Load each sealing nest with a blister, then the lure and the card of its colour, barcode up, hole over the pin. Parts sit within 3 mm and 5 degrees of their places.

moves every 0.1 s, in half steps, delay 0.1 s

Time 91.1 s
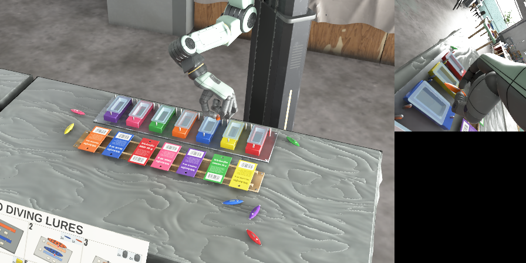C538 R520758601498596471596493473003t522539628i524568631m508554577r486552568e543709689

R413502540491510506500
R420504538493510507500
R437512529495508507500
R462526519497504506500
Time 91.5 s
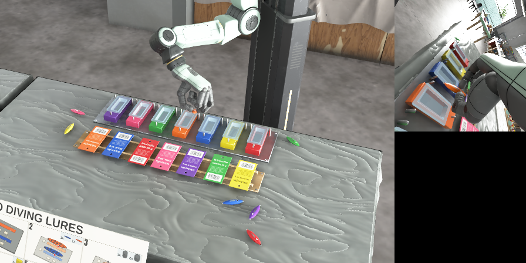C538 R499759610492592463594494465003t522539628i524568631m508554577r486552568e545709685

R480534508
R493532503
R498526500
R500522500
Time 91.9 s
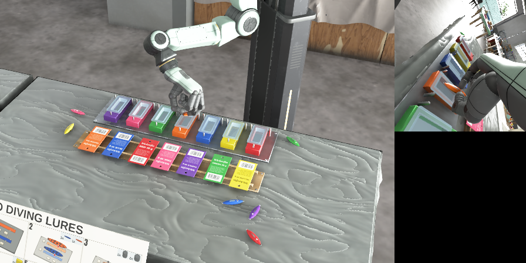C538 R496765612490592462593495465003t522539628i524568631m508554577r486552568e544709684

R500518500
R500514500
R500508500
hold
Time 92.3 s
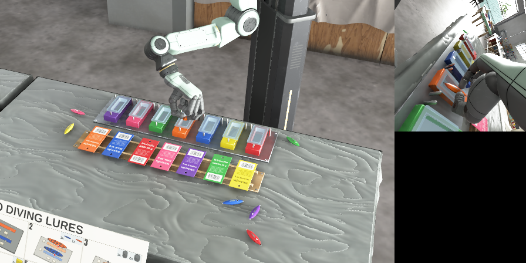C538 R496769612490592462593495464003t522539628i524568631m508554577r486552568e544709684

hold
R500502500
R500504500
R500504500498502500500
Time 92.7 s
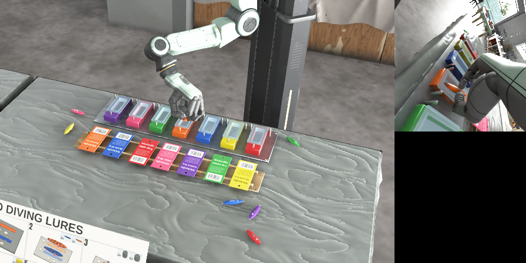C538 R496769612490592462593495464003t522539628i524568631m508554577r486552568e544709684

hold
R500504500500500500500
hold
hold
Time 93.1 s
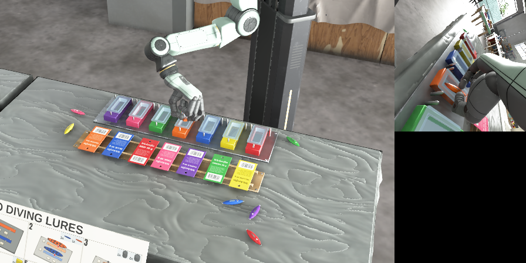C538 R496769612490592462593495464003t522539628i524568631m508554577r486552568e544709684

Rt500502500i500497499
Rt499500500i500499500
Rt500499500i500501500
hold
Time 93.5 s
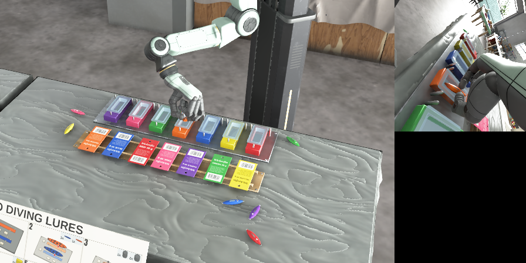C538 R496769612490592462593495464003t522539629i524568631m508554577r486552568e544709684

Rt501499500i500502500
R500502500t500498500
R500498500t500493502i499507501m500500501r500500501
R500492498t500491501i498512500m500499506r500498505
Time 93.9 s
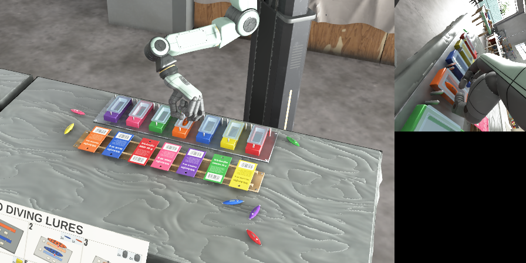C538 R495770612490592462593495464005t522537628i524569630m508554577r486552568e544709684

R496486487t501492501i499509500m500500507r500499506
R492486480t500499499i499503499m500500507r500499507
R493492484t500504499i500499500m500500506r500499506
Rt500505499m500499505r500498505
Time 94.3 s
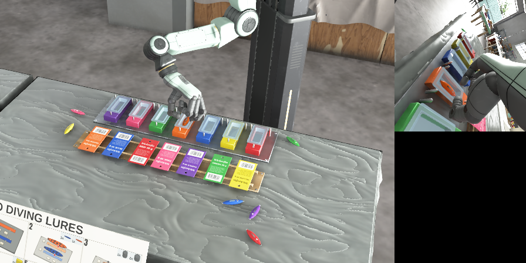C538 R494767609490592462593495464017t522530629i523579630m508553585r486550576e542709683

R500498500t500504500
hold
hold
hold
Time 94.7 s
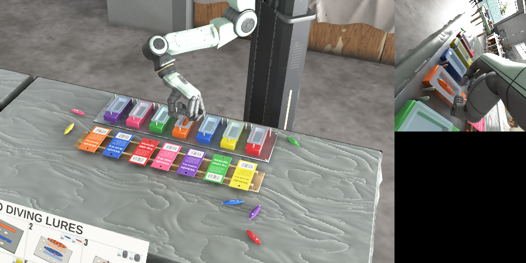C538 R494767609490592462593495464012t522534629i523578631m508552589r486548579e542709683

R500486500t500497500i500503500
R502472498
R513464496502496500500i500502500
R529462495504490499500
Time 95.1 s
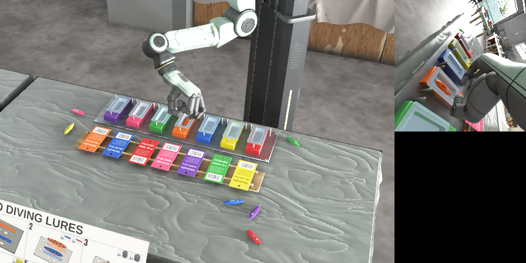C538 R495763609490592462593495464015t522532629i523581631m508552589r486548579e542709683

R555474490507482497500
R578490484509476496500
R593500483511472496500
R599500482513470496500
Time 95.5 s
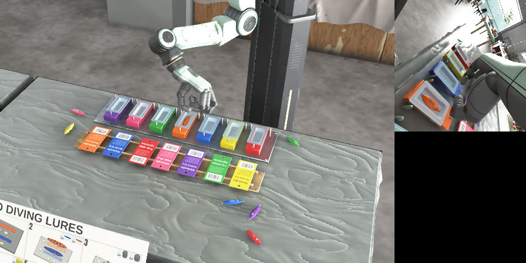C538 R509758606497594467597496478016t522532629i523581631m508552589r486548579e543709686

R599500482513470496500
R599500482511470496500
R597500482511470496500
R597500482511470498500
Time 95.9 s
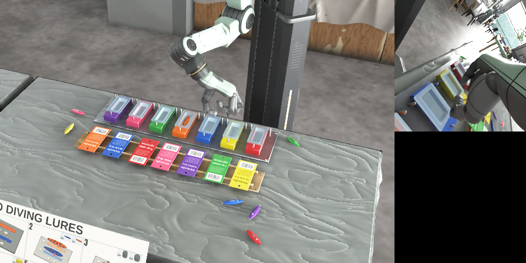C538 R531758603504597476600496500016t522532629i523581631m508552589r486548579e539709686

R598500480511470498500
R597500482511470498500
R598500480512470500500
R599500480512470500500
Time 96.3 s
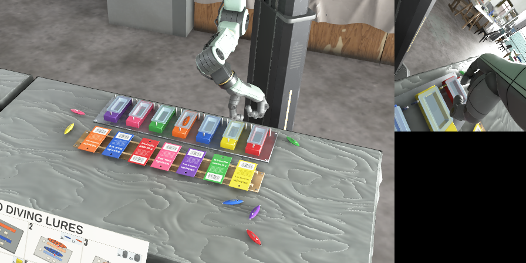C538 R550758600507599485598496520016t522532629i523581631m508552589r486548579e536710681

R603500481512470500500
R606500480512470500500
R599500480510470502500
R591500483510472502500
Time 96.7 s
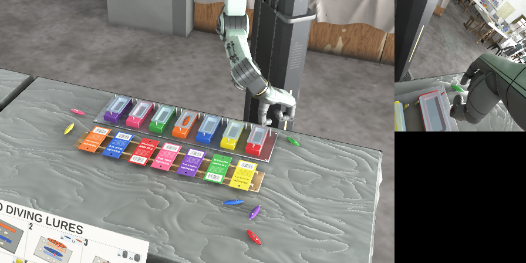C538 R572758596506600496591496541016t522532629i523581631m508552589r486548579e537709666

R570510487508480502500
R542524492504488501500
R519542496502494498500
R506554499
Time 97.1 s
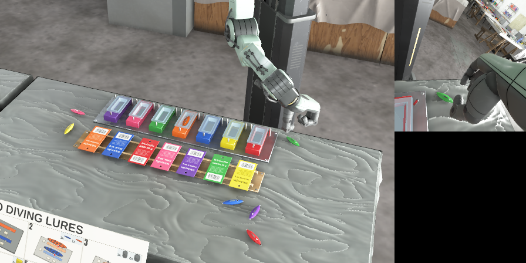C538 R588762594503600503583495555016t522532629i523581631m508552589r486548579e542706653

R500550500
R498534500
R498518500
hold
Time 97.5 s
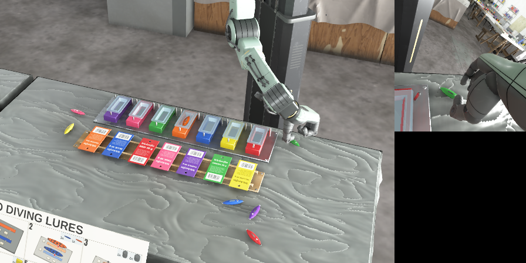C538 R588772594504600504583494556016t522532629i523581631m508552589r486548579e542706653

hold
hold
R500506500
R500514498498498500500
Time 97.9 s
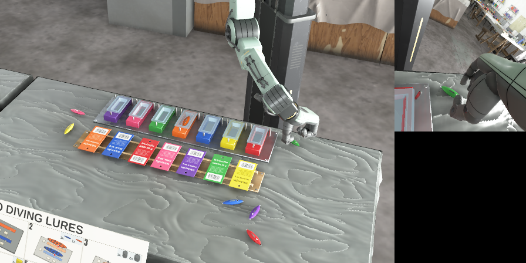C538 R588773594504600503583494555016t522532629i523581631m508552589r486548579e542706653

R500518498
R500520500
R500518502
R500514502
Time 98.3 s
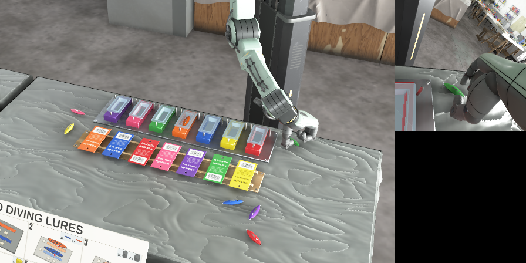C538 R588776593504600503582495556016t522532629i523581631m508552589r486548579e542706652

R500508500
hold
hold
hold
R502500502t500504500i500496500
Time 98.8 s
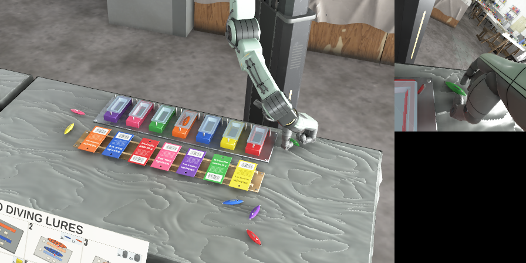C538 R588778593505600503582495556016t522532629i523581631m508552589r486548579e542706652

R502500502500498500500t500505500i500495500
Ri501495500
Ri501495500
Rt500501500i501495500
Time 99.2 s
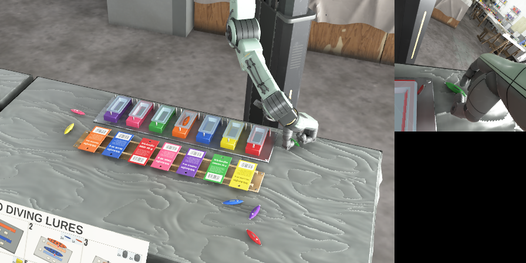C538 R588778594504600503582495557009t522536629i524576631m508552589r486548579e543706652

Rt500502500i500495500
Rt500503500i500495500
Rt500503500i501495500
Rt500499499i500499499
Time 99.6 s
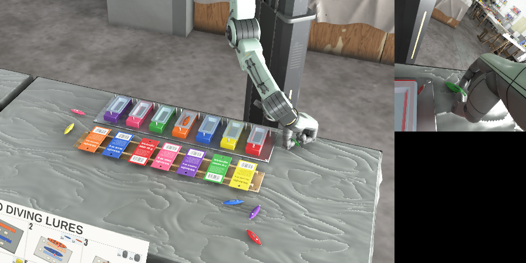C538 R588778594505600503582495557004t522538629i524570631m508552589r486548579e543706652

Rt500501498i500498498m500500498r500500499
Rt500502498i500497498m500500496r500500496
Rt501504499i501496499
Rm500500496r500500496
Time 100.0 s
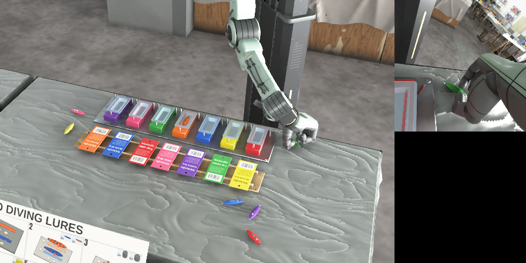C538 R588778594504600503582495557003t522538628i524569630m508552586r486548577e543706652

Rm500500496r500500497
Rt500504499m500500496r500500497
R500496500m500500496r500501497
R500488500
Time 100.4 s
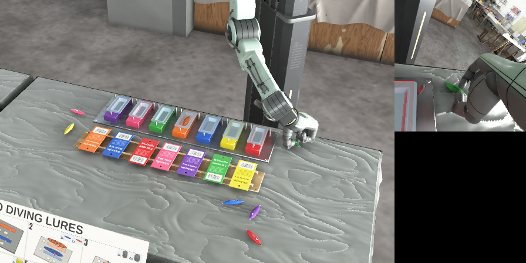C538 R588777593504600503582495557003t522539629i525569631m508552581r486549572e543706652

R500478500t500505498i500495498m500501498r500501498
R500466500
R500450500i501495498m500501498r500501498
R500438500
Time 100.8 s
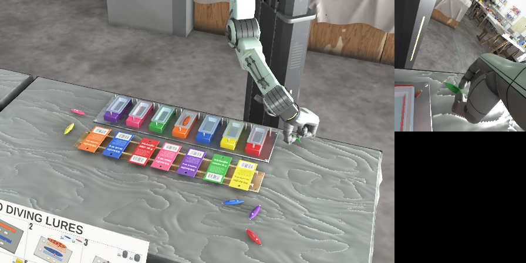C538 R588771594505600502582495557003t522539629i524569631m508553579r486550570e542706653

R496438499502504500500
R492448498500512500500
R482468497498528500500
R472486497498544498500
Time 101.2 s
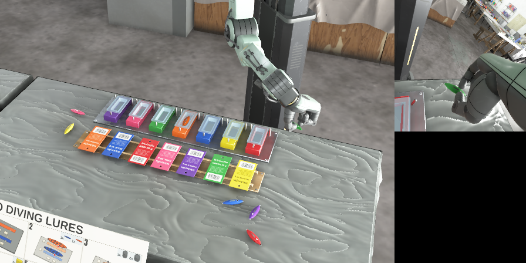C538 R586759593505600501588495548003t522539629i525569631m508554577r486550569e541707657

R458496494496558497500t501505498m500500499r500501499
R449500492492568498500
R445502491492572500500
R441502489492574500500
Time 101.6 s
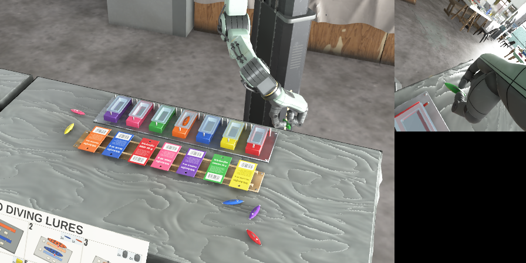C538 R577758591506600496600495507003t522539629i525569631m508554577r486551568e537709669

R435502490491574502500
R430502491491574504500
R428500492493574505500
R424500494493574505500
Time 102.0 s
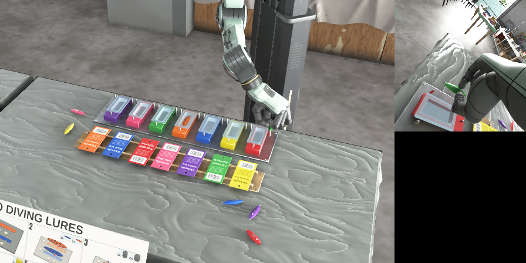C538 R561758589499599489585495447003t522539629i525569631m508554577r486551568e536709692

R419500497493574507500
R418502501494572509500
R422502505496568509500
R423500508496566509500
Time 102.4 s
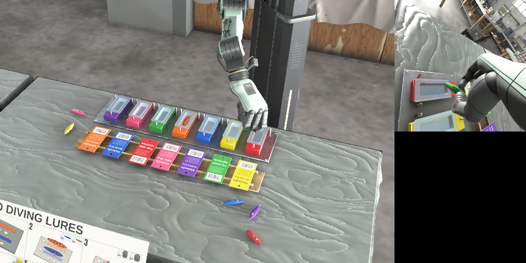C538 R543758589489599489545495411003t522539629i525569631m508554577r486551568e538706705

R423500510496564509500
R424502512498562510500
R426502516498562510500
R427500521500564510500
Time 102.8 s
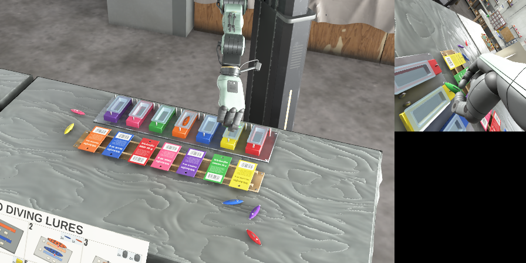C538 R526758592480598495499495400003t522539629i525569631m508554577r486551568e538705711

R424500524502566509500
R421500528502568509500
R418502533504572511500
R420500538506574511500
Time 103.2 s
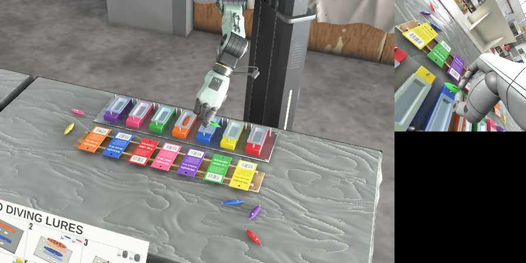C538 R508758599477597508450495414003t522539629i525569631m508554577r486551568e537705708

R423500540506574509500
R426500545509574508500
R430500548509574506500
R434500546509576506500
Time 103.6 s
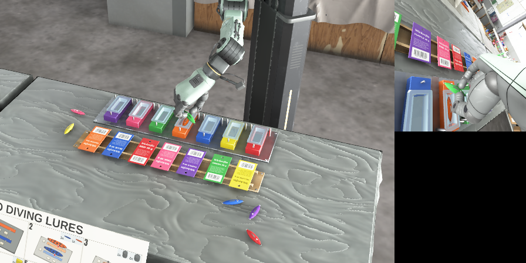C538 R492758609483595524411496454003t522539629i525569631m508554577r486551568e538708698

R438500549511576504500
R444500548511574504500
R450500547510572502500
R460500541510562500500
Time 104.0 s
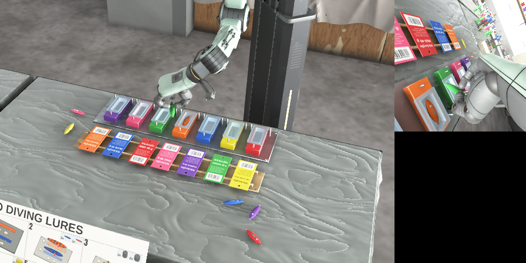C538 R481759621499594535400496508003t522539629i525569631m508554577r486551568e537709684

R469502533508550500500
R482516521506534501500
R492530511504520501500
R497532506t502504499i501495497
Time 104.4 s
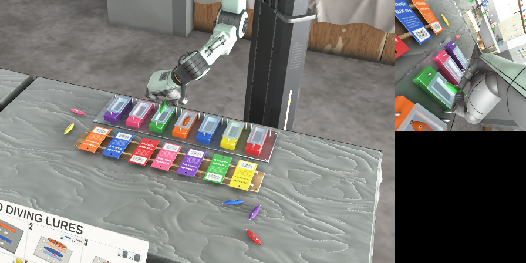C538 R477762626510592537407496535003t522539629i525569631m508554577r486551568e535710677

R498528502
R500524500
R500518500
R500514500
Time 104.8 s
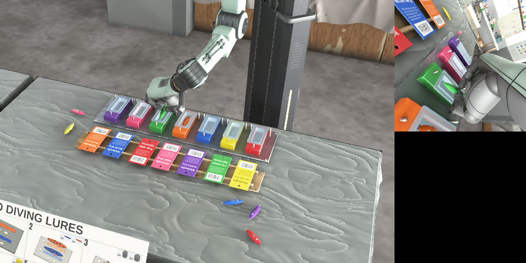C538 R476767626510592538407495536003t524538629i525568631m508554577r486551568e535710676

R500512500
hold
hold
hold
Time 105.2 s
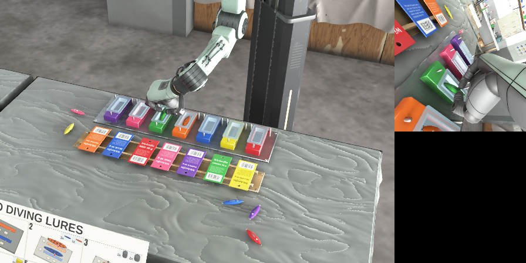C538 R476769626510592538407495536003t524538629i525568631m508554577r486551568e534710676

R502502502500502500500
R501504504
hold
hold
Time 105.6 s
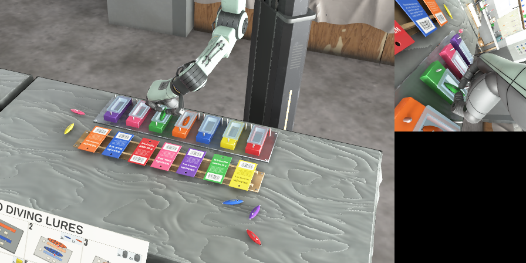C538 R477769626510592538407495536003t524538629i525568631m508554577r486551568e534710676

R500504502
hold
hold
Rt500503499i501496498
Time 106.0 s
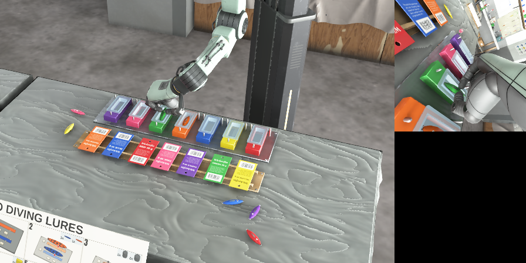C538 R477769626510592538407495536003t524539629i525568631m508554577r486551568e535710676

Rt500501500i500499500
Rt500499500i500501500
hold
Rt500498500i500502500
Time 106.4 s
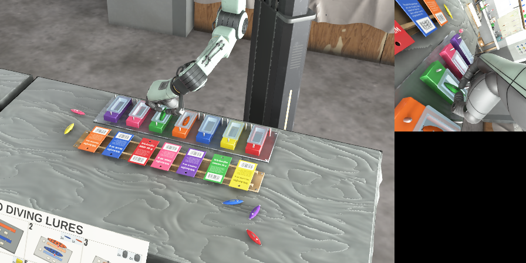C538 R477769626510592538407495536003t524538629i525568631m508554577r486551568e535710676

hold
R500496500t500495501i499504501
R502492502t500492502i498510500m500499504r500499503
R506488513t499495500m500500507r500499506
